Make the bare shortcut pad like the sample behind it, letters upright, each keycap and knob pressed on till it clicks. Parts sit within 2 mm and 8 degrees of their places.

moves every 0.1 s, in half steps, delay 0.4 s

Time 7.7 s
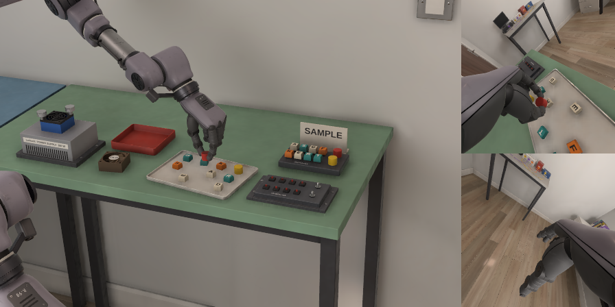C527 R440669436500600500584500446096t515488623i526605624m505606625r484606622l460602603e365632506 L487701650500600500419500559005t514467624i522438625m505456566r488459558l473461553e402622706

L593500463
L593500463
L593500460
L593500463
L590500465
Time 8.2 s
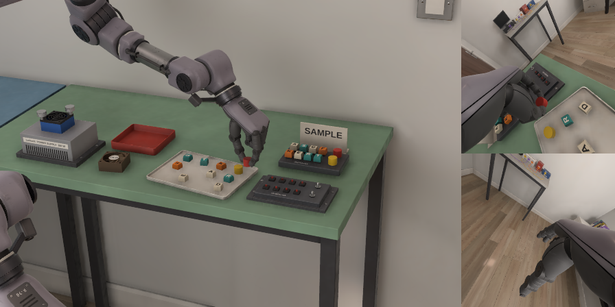C527 R440669436500600500584500446096t515488623i526605624m505606625r484606622l460602603e365632507 L512701640500600500419500559005t514467624i522438625m505455563r488458556l472461551e420634691

L587502465
L584504465
L563506473
L539506485
L516504495
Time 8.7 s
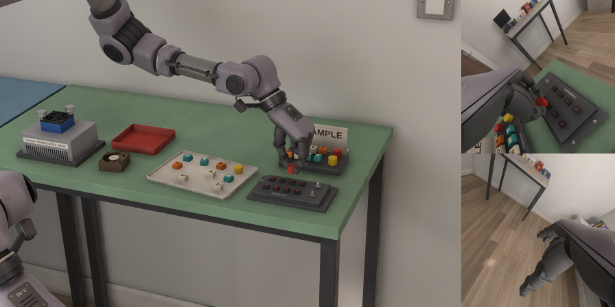C527 R440669436500600500584500446096t515488623i526605624m505606625r484606622l460602603e365632507 L534702631500600500419500559005t514467624i522438625m505455563r488458556l472461551e440639671

Lt503490497i499511496r500499500l500499499
L500500500t503494499i499507498
hold
L500502500r500500501l500500501
L498506501
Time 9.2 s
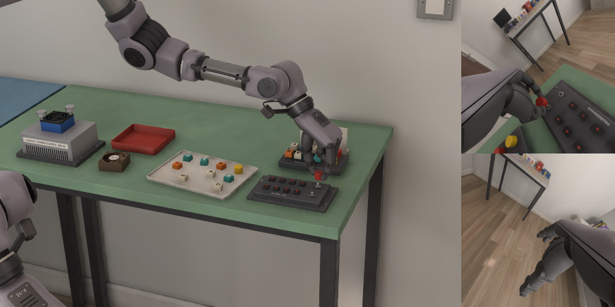C527 R440669436500600500584500446096t515488623i526605624m505606625r484606622l460602603e365632506 L544703627500600500419500559005t514467624i522438625m505455563r488458555l472460551e449637662

L496510501
L496512501
L497512500
L502512499
L502512499
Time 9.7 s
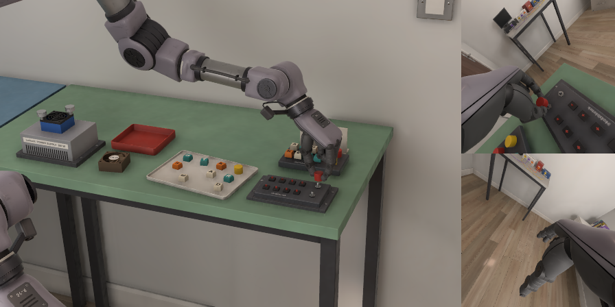C527 R440669436500600500584500446096t515488623i526605624m505606625r484606622l460602603e365632506 L543704627500600500419500559007t516469624i522438625m505455563r488457556l472460551e448637662

L500510500
L500510500
L500506500
hold
Lt500490497i499508497
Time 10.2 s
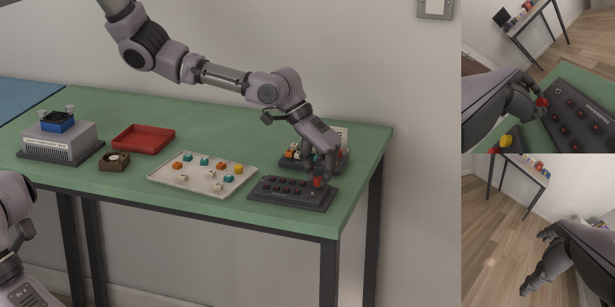C527 R440669436500600500584500446096t515488623i526605624m505606625r484606622l460602603e365632506 L543707627500600500419500559007t516469624i522438625m505455563r488457556l472460552e449638661

Lt500489497i499510497
Lt501491498i500508498
L500500500t501497499i500503499
L500498500t501501500i500499500
Lt501502500
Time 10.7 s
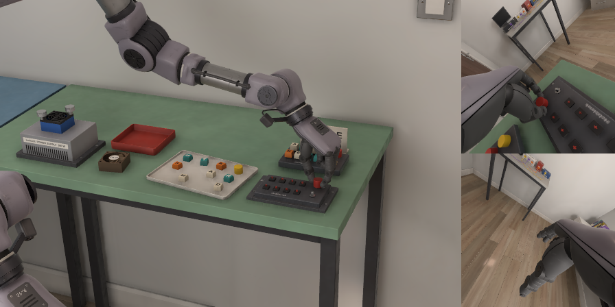C527 R440669436500600500584500446096t515488623i526605624m505606625r484606622l460602603e365632506 L543708627500600500419500559006t514468624i522438625m505455563r488457556l472460552e449638660

Li500499500
Lt501501500i500499500
Lt500503500i500497500
Lt500506500i500495500m500501503r500501503l500501502
Lt500505500m500501507r500502506l501502505
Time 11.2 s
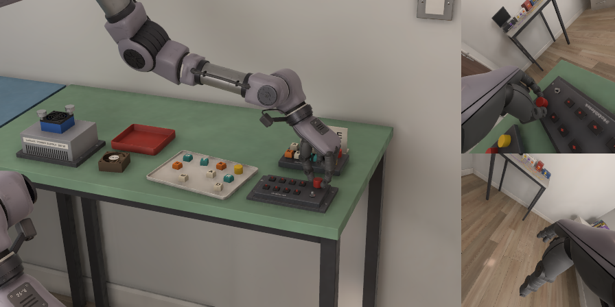C527 R440669436500600500584500446096t515488623i526605624m505606625r484606622l460602603e365632506 L543707627500600500419500559009t515470624i522436625m505455563r488457556l472460552e449638660

L500498500i500498500m500502507r500502507l501502506
L500496500m500500506
L500490500m500500504r500501504l500501503
L498486501m500499503
L497484502
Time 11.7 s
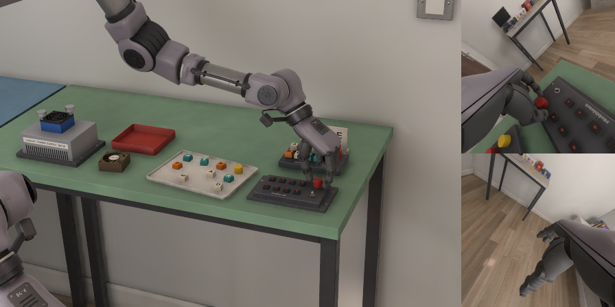C527 R440669436500600500584500446096t515488623i526605624m505606625r484606622l460602603e365632506 L543707627500600500419500559016t515476624i522431625m505457569r489459562l473462556e449638660

L494484505m500500501l500500501
L478484514m500500501
L457486526i500499500
L435492541
L425496546
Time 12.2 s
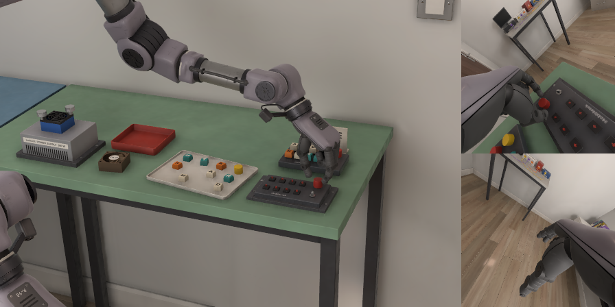C527 R440669436500600500584500446096t515488623i526605624m505606625r484606622l460602603e365632506 L542703628500600500419500559017t515476624i522431625m505457574r489460566l473463559e447638663

L418500551
L417502553
L417502553
L420502550
L417506550
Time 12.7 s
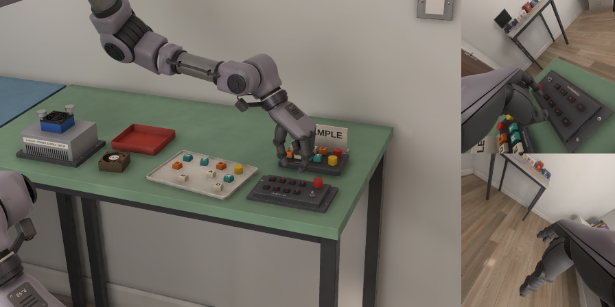C527 R440669436500600500584500446096t515488623i526605624m505606625r484606622l460602603e365632506 L526701638500600501419500559017t515476624i522431625m505456574r489460566l473463560e432637681

L425510546498500501500
L446512535
L466510522
L485506510
hold
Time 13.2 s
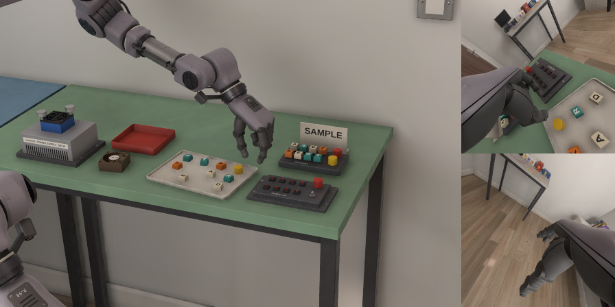C527 R440669436500600500584500446096t515488623i526605624m505606625r484606622l460602603e365632506 L504703651500600500419500559017t515476624i522431625m505456574r489460566l473463560e417627702

hold
hold
L500512500
L500524500t500498500i500501500
L499530498t500495500i500504500
L500530500
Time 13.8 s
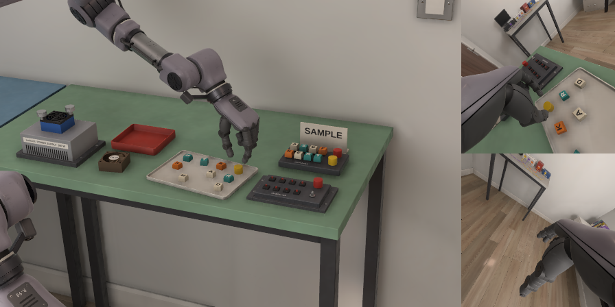C527 R440669436500600500584500446096t515488623i526605624m505606625r484606622l460602603e365632506 L499704655500600500419500559017t515476624i522431625m505456574r489460566l473463560e414625705

L500522500t500496500i500504500
L500512500t500496500i500504500
L500506500t500496500i500504500
Lt500496500i500504500
Lt500497499i500503499
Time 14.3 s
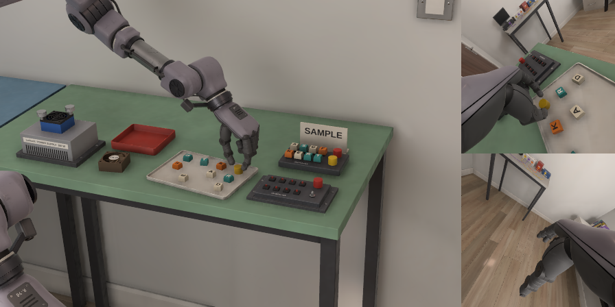C527 R440669436500600500584500446096t515488623i526605624m505606625r484606622l460602603e365632506 L499710654500600500419500559011t515472624i522434625m505456574r489460566l473463560e413629700

Lt501491497i499509497m500500498r500500498l500500498
L500490500t502485495i499515494m500500497r500500497
L500478500t502484495i499515494m500500497l500500497
L505466496i499516494m500500497r500500497
L513458487t503484495m500500497r500500497l500500498
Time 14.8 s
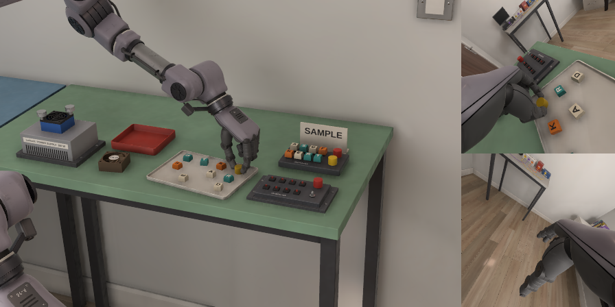C527 R440669436500600500584500446096t515488623i526605624m505606625r484606622l460602603e365632506 L499711654500600500419500559007t515469624i522437626m505456574r489460566l473463560e413629699

L532462470m500500497l500500498
L551470455t504484495i499515495m500500497r500500497l500500498
L563484441
L571494435m500500497r500499497l500499498
L572500433
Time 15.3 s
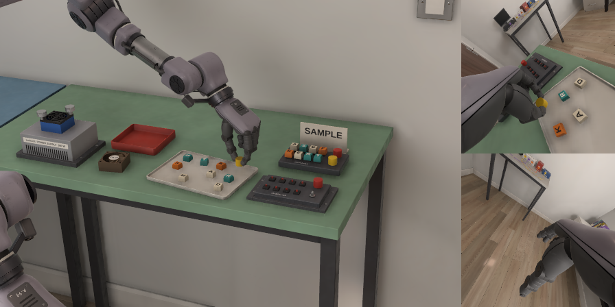C527 R440669436500600500584500446096t515488623i526605624m505606625r484606622l460602603e365632506 L501704653500600500419500559005t514468624i522439625m505456569r489460561l473463556e416627702

L569500436m500500497l500499498
L571500435m500499498r500499499l500499498
L571500435
L568502437
L566506441t505484495m500499499r500499499l500499499
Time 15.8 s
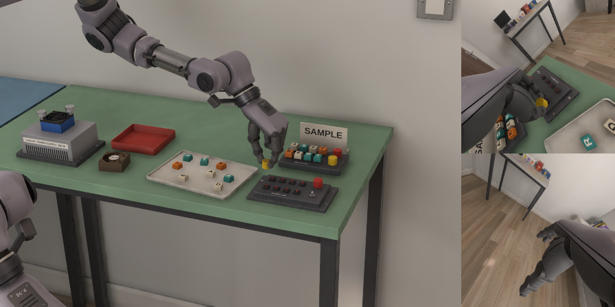C527 R440669436500600500584500446096t515488623i526605624m505606625r484606622l460602603e365632507 L519701636500600500419500559005t514467624i522439625m505456565r488459557l473462553e428638681

L548506455
L527504473
L511504489
hold
hold
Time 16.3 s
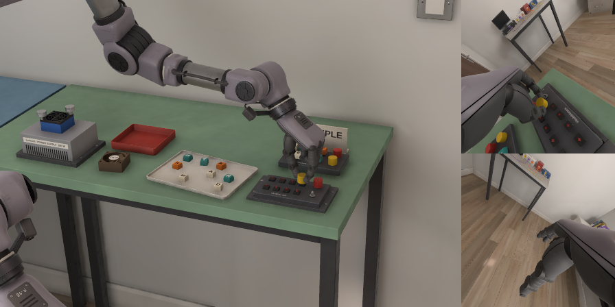C527 R440669436500600500584500446096t515488623i526605624m505606625r484606622l460602603e365632507 L537702619499600499419500559006t514468624i522439625m505455563r488458556l472460551e443640659

hold
hold
L501500502
L500500503
L500500503
hold
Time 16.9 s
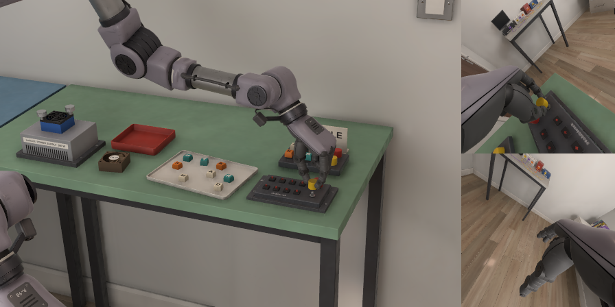C527 R440669436500600500584500446096t515488623i526605624m505606625r484606622l460602603e365632506 L539702617500600500419500559006t515468624i522438625m505454563r488457556l472460551e445640656

hold
L500506497
L502512496
L502514496
L502510499
L498512501
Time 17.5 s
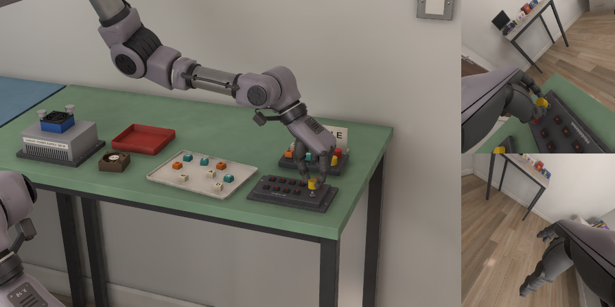C527 R440669436500600500584500446096t515488623i526605624m505606625r484606622l460602603e365632506 L539703617500600500419500559006t515468624i522438625m505454562r488457556l472460551e445640656

L498512501
L497514500
L497514500
L500506500
hold
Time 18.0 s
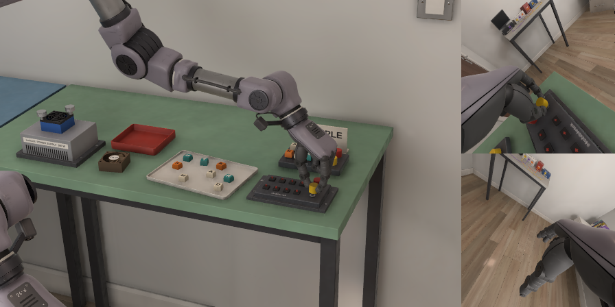C527 R440669436500600500584500446096t515488623i526605624m505606625r484606622l460602603e365632506 L540705617500600500419500559006t515468624i522438625m505454562r488457556l472460551e445640655

hold
Lt501492498i499508498
L500498500t501500500i500501500
Lt500501500i500499500
L501500502
